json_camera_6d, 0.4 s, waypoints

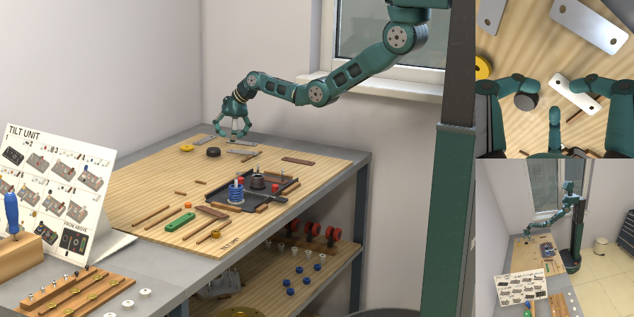R -23 -69 2626, -12 93 35, 89 25 -37, 47, tips 0 -32 137, 28 16 136, -28 16 136. Base. Camera 1629, 0 -95 -33
{"arm": {"position": [-0.023, -0.069, 2.626], "rotation": [0.430, -0.274, 0.860, 0.895, 0.254, -0.367], "gripper": 0.047, "thumb": [0.000, -0.032, 0.137], "index": [0.028, 0.016, 0.136], "middle": [-0.028, 0.016, 0.136]}, "base": [0.000, 0.000, 0.000]}

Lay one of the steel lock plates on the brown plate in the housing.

{"arm": {"position": [-0.021, -0.021, 2.634], "rotation": [0.439, -0.254, 0.862, 0.895, 0.209, -0.394], "gripper": 0.048, "thumb": [0.000, -0.032, 0.137], "index": [0.028, 0.016, 0.136], "middle": [-0.028, 0.016, 0.136]}, "base": [0.000, 0.000, 0.000]}
